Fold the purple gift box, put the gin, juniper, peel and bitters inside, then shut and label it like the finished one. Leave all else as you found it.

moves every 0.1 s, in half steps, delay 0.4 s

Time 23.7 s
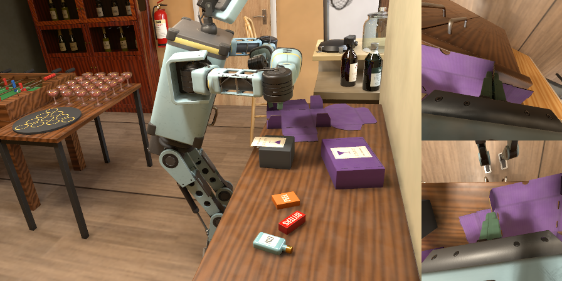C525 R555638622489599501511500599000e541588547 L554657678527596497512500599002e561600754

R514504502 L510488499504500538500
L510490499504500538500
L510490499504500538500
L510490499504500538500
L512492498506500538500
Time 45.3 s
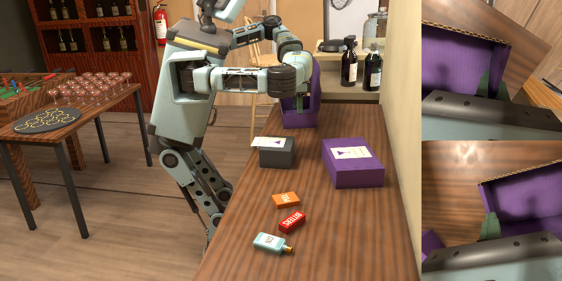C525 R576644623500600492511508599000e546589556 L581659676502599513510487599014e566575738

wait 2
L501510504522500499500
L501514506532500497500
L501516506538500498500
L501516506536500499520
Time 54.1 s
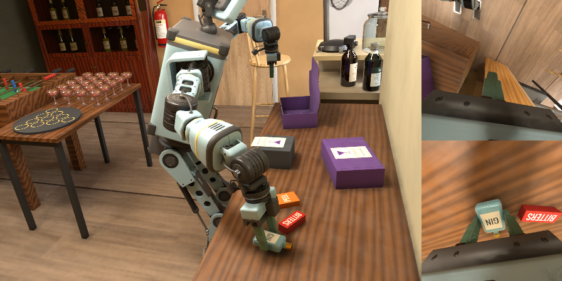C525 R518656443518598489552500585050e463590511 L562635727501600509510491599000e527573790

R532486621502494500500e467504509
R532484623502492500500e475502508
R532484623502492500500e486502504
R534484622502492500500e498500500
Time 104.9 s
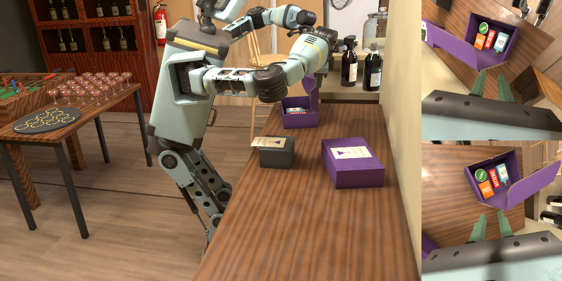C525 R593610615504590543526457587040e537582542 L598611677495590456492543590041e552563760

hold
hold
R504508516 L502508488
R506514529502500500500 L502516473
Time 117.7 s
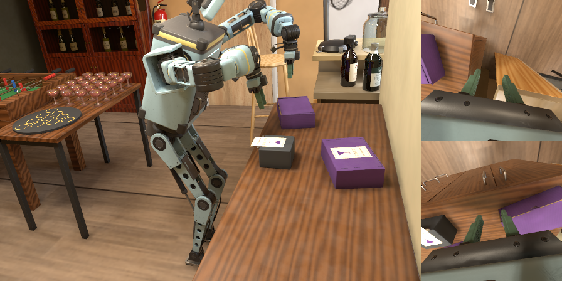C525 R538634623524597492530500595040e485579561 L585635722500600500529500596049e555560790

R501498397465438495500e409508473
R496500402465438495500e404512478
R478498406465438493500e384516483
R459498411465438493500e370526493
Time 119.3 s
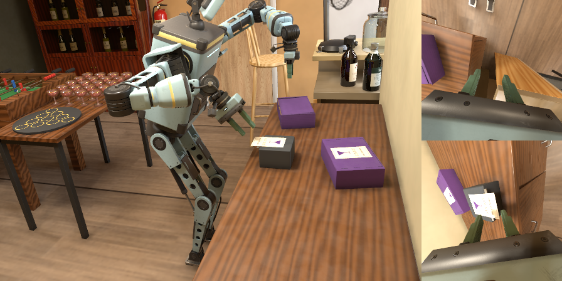C525 R518633562561577480427564524040e408593560 L585635722500600500529500596049e555560790

R542554480
R536546483
R521524491
R512496496
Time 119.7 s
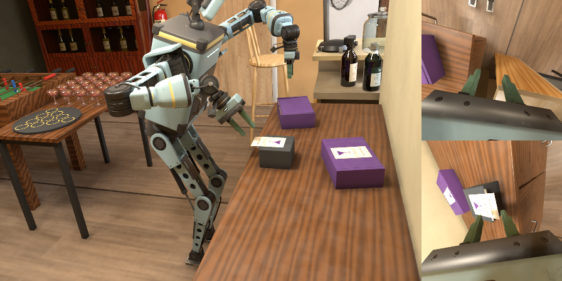C525 R518633562561577480427564524040e408593560 L585635722500600500529500596049e555560790

R508478499500500500460
R502476500
R500484500
R502494498
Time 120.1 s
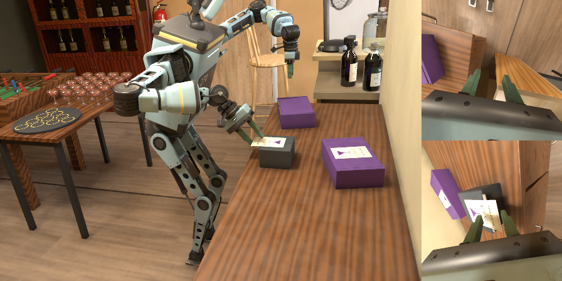C525 R525642559561577480427564524040e416591557 L585635722500600500529500596049e555560790

hold
hold
hold
R508490497
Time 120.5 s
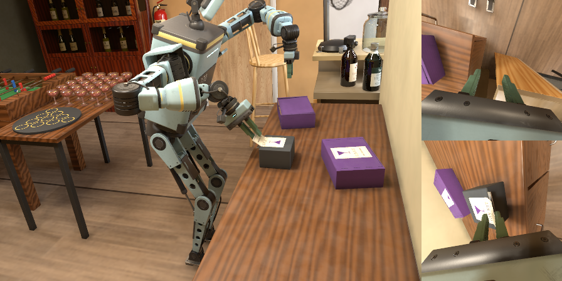C525 R525638559561577480427564524007e416591557 L585634722500600500529500596049e555560790

R516476496
R525464492
R531466489
R531460489
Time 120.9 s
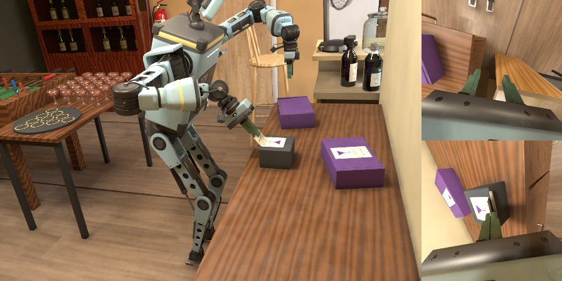C525 R525637559561577480427564524000e416591557 L585635722500600500529500596049e555560790

R529452490
R523440491
R518440501
R528462542500498500500
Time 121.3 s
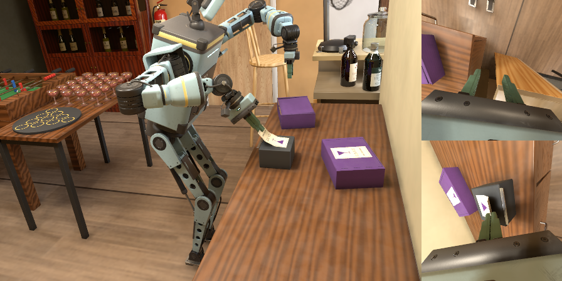C525 R530631558561577480427564524000e420590555 L585635722500600500529500596049e555560790

R540488583500494500500
R545500603498492500500
R546502606500492500500e584478492
R546502606500492500500
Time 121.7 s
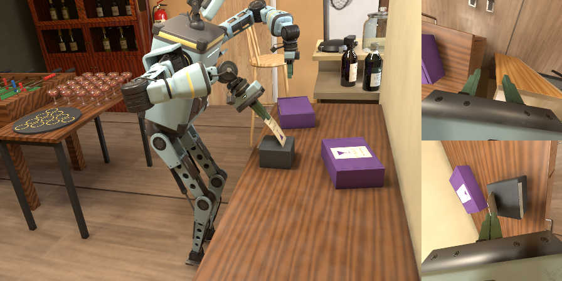C525 R535619556561577480427564525000e426588554 L585635722500600500529500596049e555560790

R546500604500492500500
R546500604502490500500
R546502604500490500500 L501500492496500501460
R546502604500492500500e607478529 L506502455480494503460
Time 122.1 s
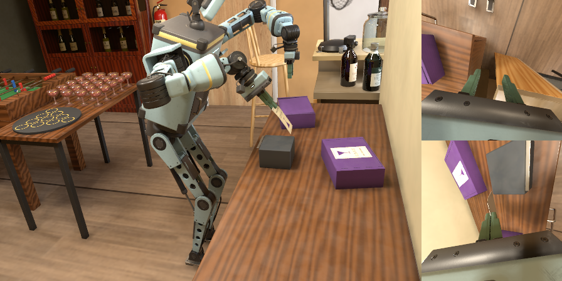C525 R545618577562577483426564521000e442584551 L585635722500600500529500596049e555560790

R548500604500492500500e606480537 L510504414465488507460
R548500604502492500500e604480547 L511504393457486508470
R546502604502492500500 L510502389455486509500
R545500603500492500500 L510502391455486509500
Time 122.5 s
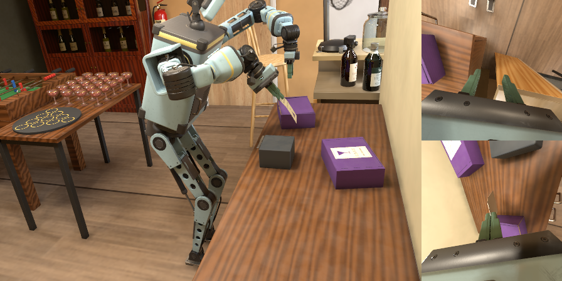C525 R556618603563577487425564515000e471579555 L585635720500600497529503596038e555561789

R545500603500490500500 L513504393453484509500e521538475
R543500599500492500500 L511504397455486509500e519540475
R539500589500492498500 L509502408460488506500
R525500559 L507500438472490504500
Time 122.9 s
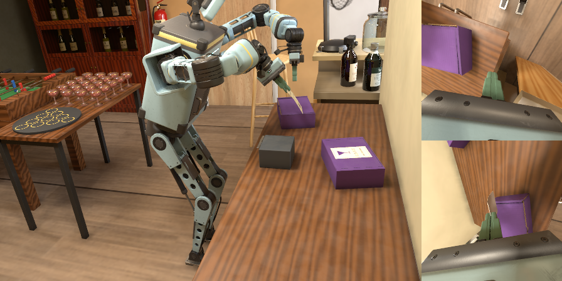C525 R567618626563577491424564511000e494575567 L587636697495594466518535592000e560568784

R510500525 L504500471486494502500
R503498506 L500498488
R500500500
hold
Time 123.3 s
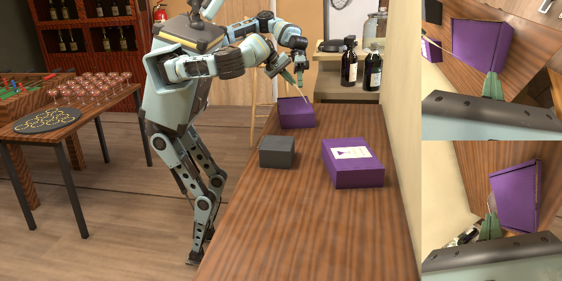C525 R575618645564577494423564506000e506574578 L589637678494581441508559580000e563575780

hold
hold
hold
R498520498 L493502463500502500500
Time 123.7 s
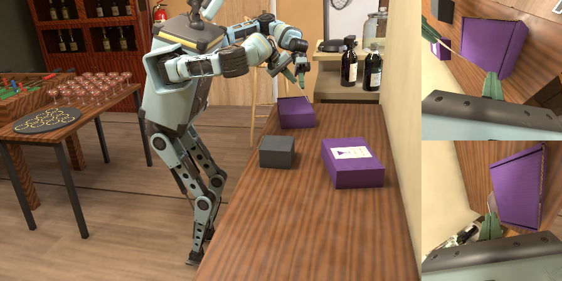C525 R577618648564577495424564506000e508575581 L589636674495577436506564577000e564577779

R495540497 L487504423
R487550496502500502500 L488512403e518496413
R479546497 L492518404e513502411
R472548502 L494524430e508512432
R468550505 L496528462e504516461
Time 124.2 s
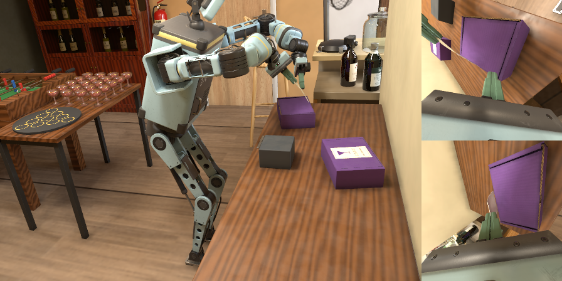C525 R576619648564576495424564506000e509575581 L589637671495577436506564576000e565577776

R470550504 L500526486e503516481
R476548503 L500524498e501512496
R486530500 L500514500e500506500
R494510501500500500516 Le500502500
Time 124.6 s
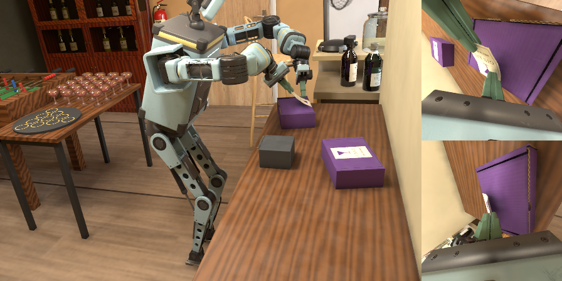C525 R572630647564577495423564506000e508581579 L587640652494577436506564577000e568578758

hold
R498498500
hold
R496496501
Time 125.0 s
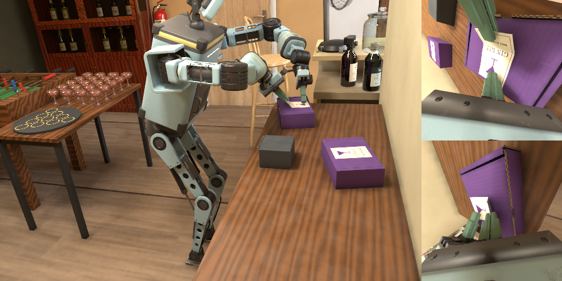C525 R568639648564576495424565506000e508587578 L586645650495576436507564576000e568580756

R486496500
R472494502500500502500e495488495
R458488502500500512500
R451482499501500524500
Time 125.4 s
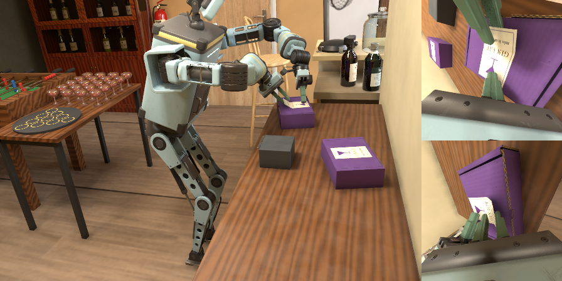C525 R567640648564577495424564506016e508587578 L586645650495576436507564576000e568580756

R461476481503500532500
R472472464501500532500
R486480472501500522500
R497492490
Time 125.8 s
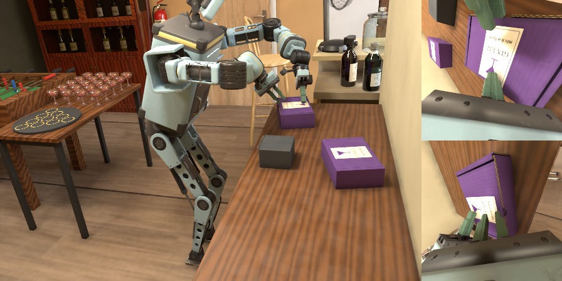C525 R560638649559580496420559506016e506583577 L586645650495576436507564576000e568580756

hold
R502500500
hold
hold
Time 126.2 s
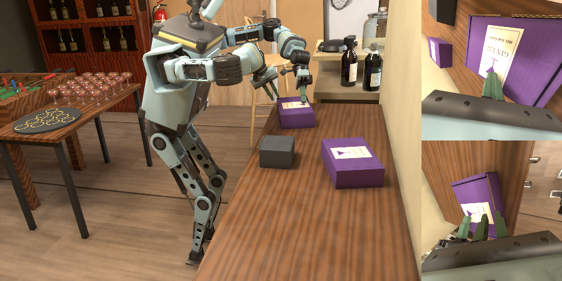C525 R554633644543590497410543507016e502579574 L586645650495576436507564576000e568580756

hold
hold
R504500499
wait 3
R502494457500500516540 L500494502
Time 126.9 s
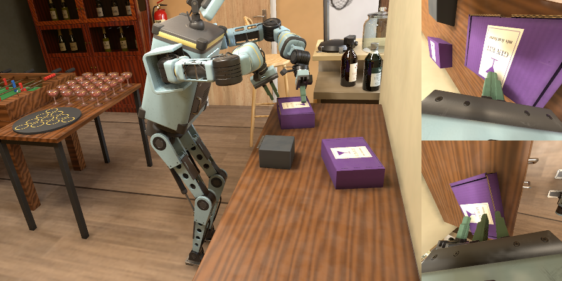C525 R554633644543590497410543507016e502579574 L586645650495576436507564576000e568580756

R504488415500500530540 L490484501
R509482398503500534540 L458484502500500500500
R514484401503500532531 L428498504e493458509
R518486404502500530500 L446514506e496472501
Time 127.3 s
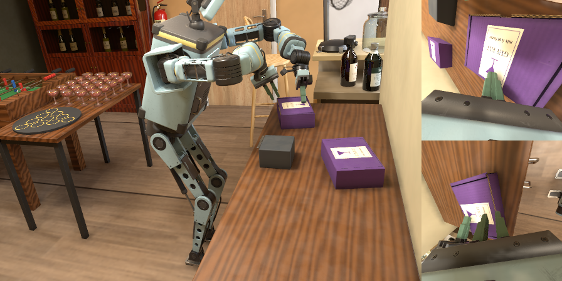C525 R555633643542591497409542507017e502579574 L586644650495576436507564576000e568580756

R523488406502500526500e489494492 L480522503e499498494
R525490407500500524500e496492499 L498518500e502508498
R522488418499500520500 Le500502498
R513496448500500514500 L498494500
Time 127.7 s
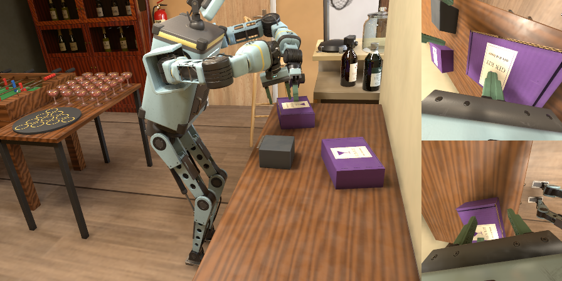C525 R557629621518598499402518508070e494578567 L576643651495576436507564576000e567574758

R506498475 L490482501
R503502492498500502500 L458484504
L434498506
L450514503
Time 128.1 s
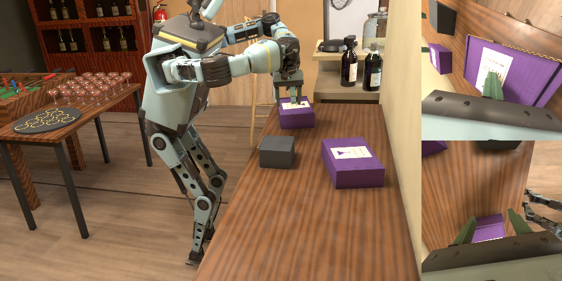C525 R561626602500600501400500508070e493577566 L575645651495576436506564576000e567573757

R500500500 L480522501
L498518500
L500510500
Le499498496
